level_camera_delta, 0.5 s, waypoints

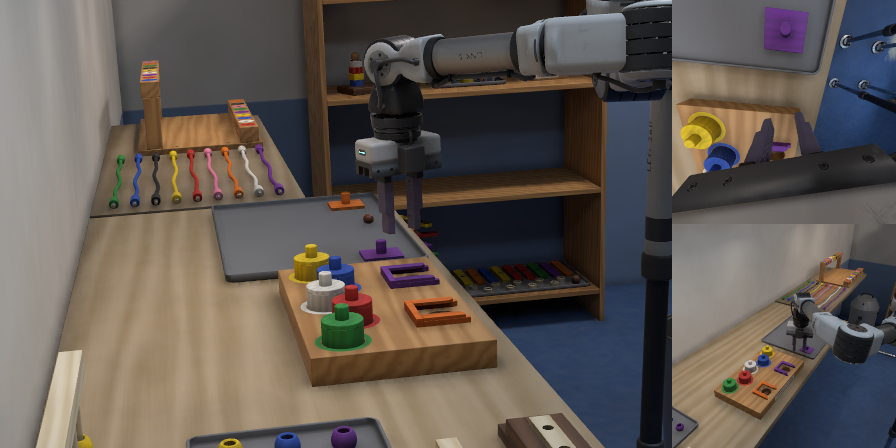R 72 396 1511, 1 100 -1, 89 0 46, 30. Base. Camera 481, -1 25 97, 100 5 0

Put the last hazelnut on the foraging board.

R475514689500473501500 B500500500
